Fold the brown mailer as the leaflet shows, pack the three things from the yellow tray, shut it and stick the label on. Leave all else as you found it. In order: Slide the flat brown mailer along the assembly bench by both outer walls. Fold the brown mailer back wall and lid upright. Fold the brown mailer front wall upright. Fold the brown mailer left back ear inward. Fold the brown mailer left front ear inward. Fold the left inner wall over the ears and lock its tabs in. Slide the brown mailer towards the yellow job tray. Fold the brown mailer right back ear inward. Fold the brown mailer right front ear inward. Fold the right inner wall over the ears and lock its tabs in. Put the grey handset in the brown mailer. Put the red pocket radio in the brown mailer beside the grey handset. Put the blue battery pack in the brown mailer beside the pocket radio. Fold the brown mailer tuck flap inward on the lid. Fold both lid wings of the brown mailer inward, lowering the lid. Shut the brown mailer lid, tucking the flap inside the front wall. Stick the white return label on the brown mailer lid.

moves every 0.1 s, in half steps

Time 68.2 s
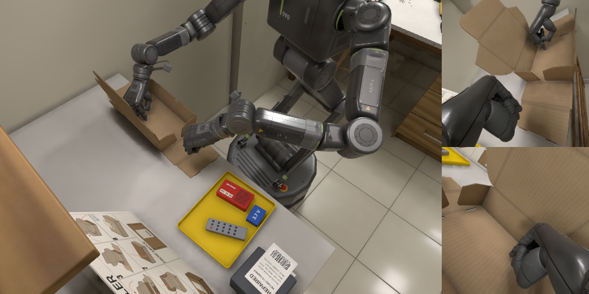C554 R430704431510598481457487411000t521544580i517551625m506543574r490540566l478539560e479670525 L478688383487599502599513489000t521456581i518453624m506457574r490460566l478461560e587650367

L423538427
L429542433
L455554460
L482564485
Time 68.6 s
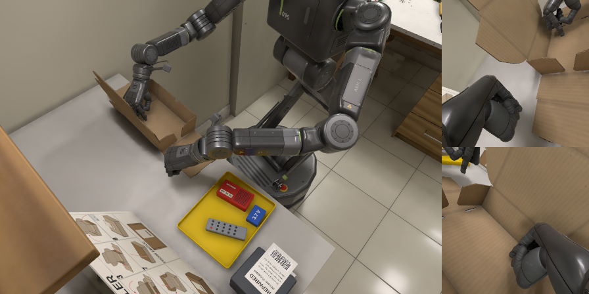C554 R430704431510598481457487411000t521544580i517550625m506543574r490540566l478539560e479670525 L466696372487599502599513489000t521456581i518453624m506457574r490460566l478461560e574651372

L501558503
L507538509e507512503
Ri500500499 L516520514499498502500
L523504519500496500500
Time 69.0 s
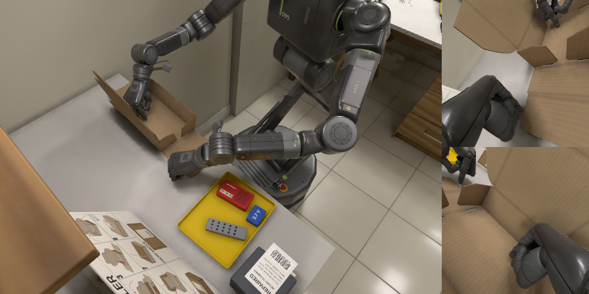C554 R430704431510598481457487411000t521544580i517550625m506543574r490540566l478539560e478670525 L468705373486599501598514490000t521456581i518453624m506457574r490460566l478461560e575655373

L528502523500492500500
L530502524500488500500
Ri500502500 L529502526500486500500i499499500
L529502526501484498500
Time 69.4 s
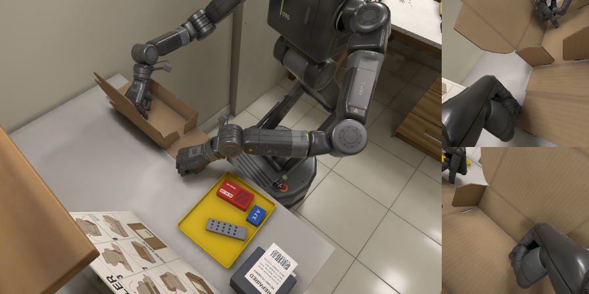C554 R430705432510598481457487410000t521544580i517547624m506543574r490540566l478539560e478670525 L474705378485599500599515498000t521456581i517452624m506457574r490460566l478461560e581656372

L527502525501484498500i499499500
L525502524501486498500i499498501
Ri499505501 L515502516500492500500
L506498507
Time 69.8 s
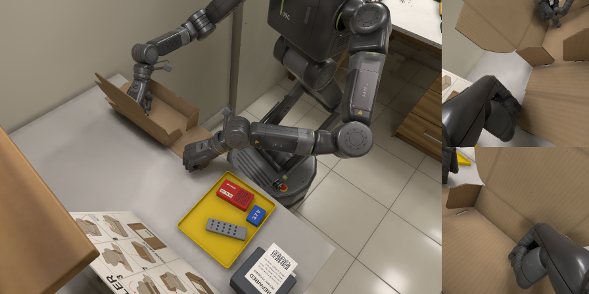C554 R430705432510598482457488410000t521544580i518545624m506543574r490540566l478539560e479670525 L478705381485599499599515507000t521456581i516448626m506457574r490460566l478461560e586659372

Ri499506501 L496484499i500502499
Ri499507502 L489462494i500502499
Ri498510502 L484430496i500503499
Ri498511503 L486412503i501503499
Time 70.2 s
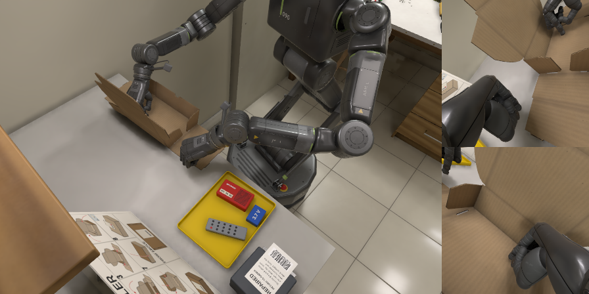C554 R430705432511598482457488410000t521544580i518545624m506543574r490540566l478539560e478670525 L476695380485599499599515506000t521456581i517451625m506457574r490460566l478461560e585656370

Ri498509502 L489416507
Ri498511503 L492436505i500501500
Ri498512503 L495466502i500501500
L497488501i499500500
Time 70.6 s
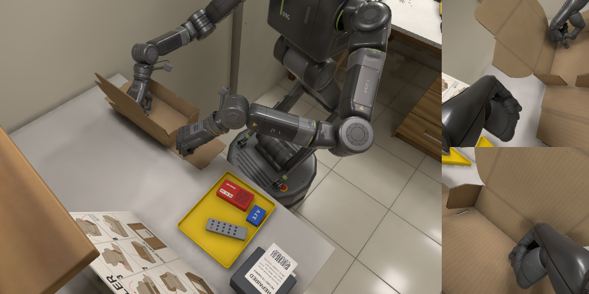C554 R430705432511598482457488410000t521544580i518546624m506543574r490540566l478539560e478670525 L475684381486599499599514507000t521456581i517453624m506457574r490460566l478461560e582651369

Ri498513503 Li500499500
Li500499500
Ri498514503
Ri497515503
hold
Ri497516503 Li500498501
hold
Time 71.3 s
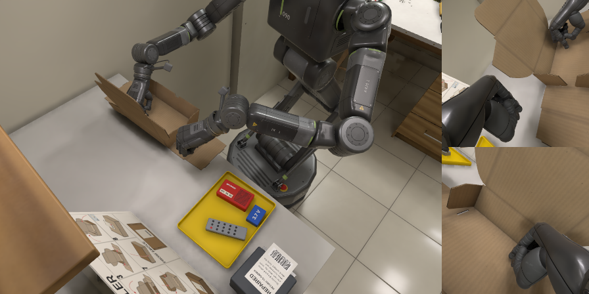C554 R431704432511598482457488410000t521544580i517547624m506543574r490540566l478539560e478670526 L475684381486599499599514506000t521456580i518454624m506457574r490460566l478461560e582651369

hold
Ri497516503 Lt500500502i499496501m500500501
Lt499502518i499483504m500499512
Lt497519538i500464504m499489532
Lt495542541i505450501m499461547
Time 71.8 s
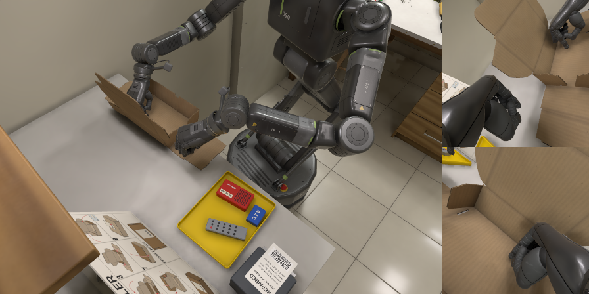C554 R431704432511598482457488410000t521544580i517547624m506543574r490540566l478539560e478670526 L475684381486599499599514506000t520458599i517438628m506456588r490460566l478461560e582651369

Lt496552525i505458497m501441538l501500500
Lt498537507i506474496m501455519
Lt499519498i503488497m502471503
Lt499508498m501489499
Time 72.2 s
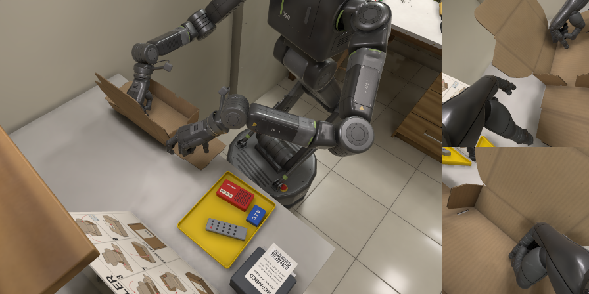C554 R431704432511598482457488410000t521544580i517547624m506543574r490540566l478539560e478670526 L475684381486599499599514506094t516508624i523396625m506401626r490460566l478461560e582651369

Li501498499
hold
L511502506493502502500m500499500
L529504519482506504500i500499500
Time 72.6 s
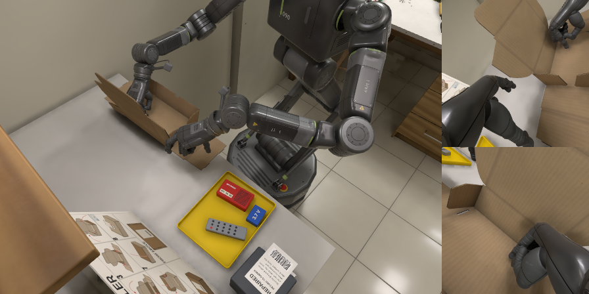C554 R431704432511598482457488410000t521544580i517547624m506543574r490540566l478539560e478670526 L475684381486599499599515506096t515512623i524395624m507394625r490460566l479461560e583651369

L548506533471510504500e544500491
L557504541466512506500
L559504541462512509500
L559508543463512508500
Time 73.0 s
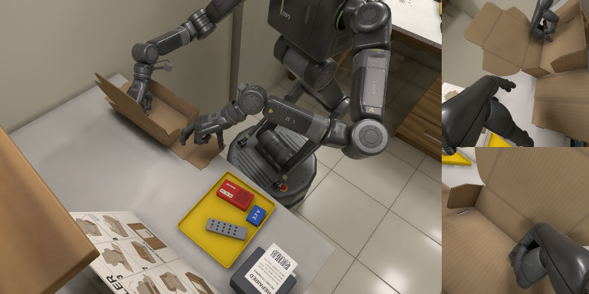C554 R431704432511598482457488410000t521544580i517547624m506543574r490540566l478539560e479670526 L487685388479595475598520494096t515512623i524394624m507394625r490460566l479461560e592653367

L559508541463514508500
L559506541463514508500
L559508541463512508500
L559508541463512508500
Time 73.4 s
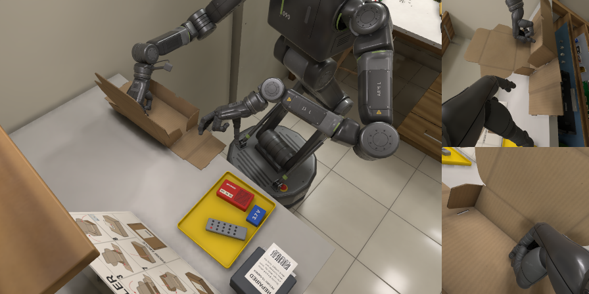C554 R431704432511598482457488410000t521544580i517547624m506543574r490540566l478539560e479670526 L500686397470583454595523479096t515512623i524394624m507394625r490460566l479461560e601656368

L560508539463514508500
L560510539460514509500
L558510539462512509500e538516514
L557510536463512508500
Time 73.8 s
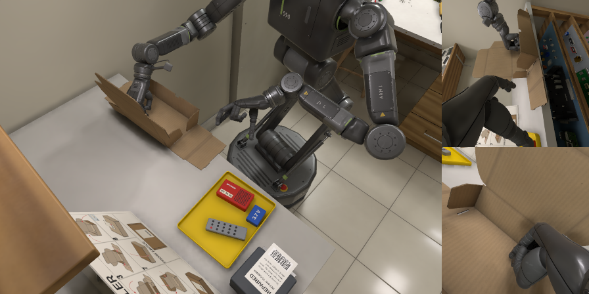C554 R431704432510598482457488410000t521544580i517548624m506543574r490540566l478539560e479670526 L512687405459566437591521464096t515512623i524394624m507394625r490460566l479461560e610660371

L546520530463512508500
L530534522460512509500
L515546512460512509500
L502556505462512509500
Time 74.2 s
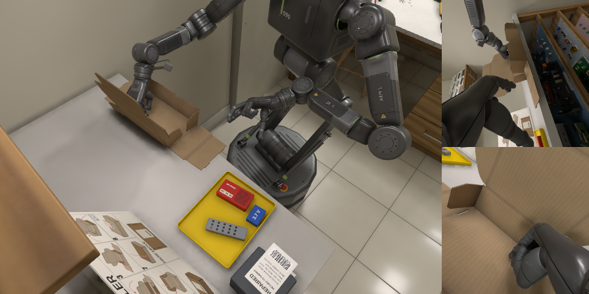C554 R431704432510598482457488410000t521544580i517548625m506543574r490540566l478539560e479670526 L520692409450544425586515451096t515512623i524394624m507394625r490460566l479461560e617664375

L499562504463514508500
Ri498515503 L497562503463514508500
L496564499462514509500e495516513
L496566492462512509500e490516511
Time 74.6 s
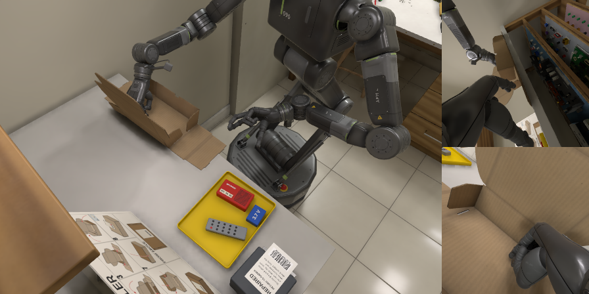C554 R431704432510598482457488410000t521544580i517548625m506543574r490540566l478539560e479670526 L520704410440519422580506440096t515512623i524394624m507394625r490460566l479461560e618668379

L491558478472510507500
L486546458487506501500
L486526458
L491512478
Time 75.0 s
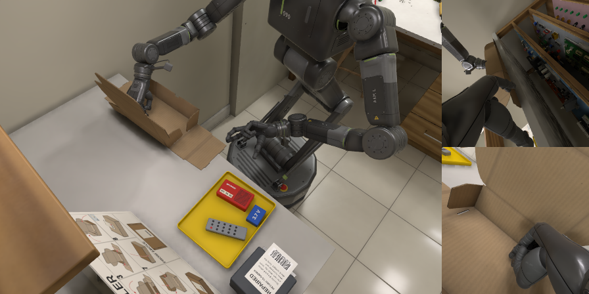C554 R431704432510598482457488410000t521544580i517548624m506543574r490540566l478539560e479670525 L518714404436507423577500436096t515512623i524394624m507394625r490460566l479461560e616669379

L496502494
hold
hold
hold
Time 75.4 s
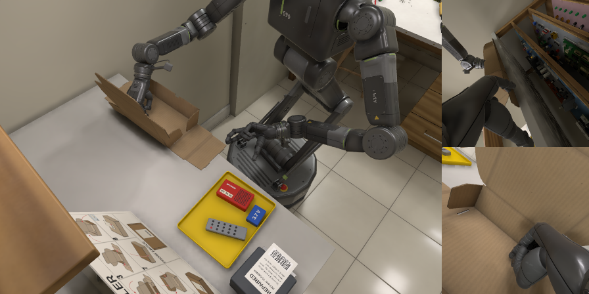C554 R431704432510598482457488410000t521544580i517548625m506543574r490540566l478539560e479670526 L518714403436507423577500436096t515512623i524394624m507394625r490460566l479461560e616669379

L482500480497500501500
L467500462497498503500
L461500456497498503500
L466498460497500501500
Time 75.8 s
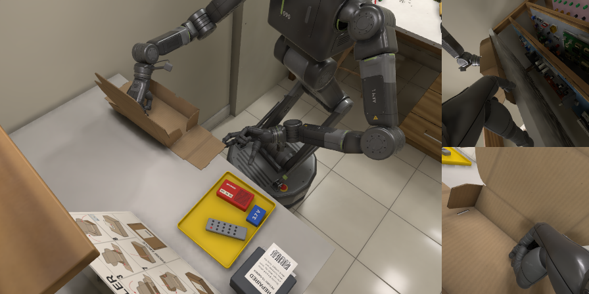C554 R431704432510598482457488410000t521544580i517548624m506543574r490540566l478539560e479670526 L513714397437504423577500437096t515512623i524394624m507394625r490460566l479461560e614668378

L477490475
L492478488
L496462499503504499500
L492446497506508496500
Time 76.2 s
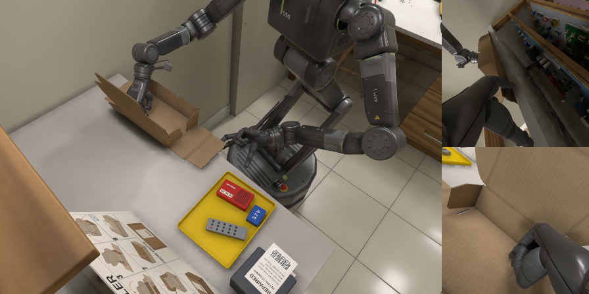C554 R431704432510598482457488410000t521544580i517548625m506543574r490540566l478539560e479670526 L510709394436504424577500436096t515512623i524394624m507394625r490460566l479461560e614666376

L487434500509512493500e510452467
L480430503512514492500m499500500e504450467
L471428510516516491500e498452470
L462432516519518488500
